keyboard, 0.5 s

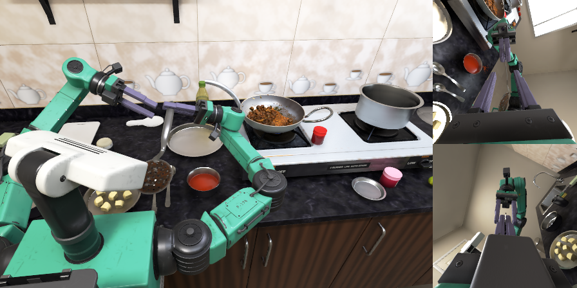R -146 390 700, -93 -31 -21, -37 88 31, 1. L -188 387 673, 89 43 -15, 36 -87 -32, 40. Camera 710, 1 61 80, 100 -2 0

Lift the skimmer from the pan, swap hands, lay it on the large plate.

R> a4 s2 k1 q1 x1 L> d1
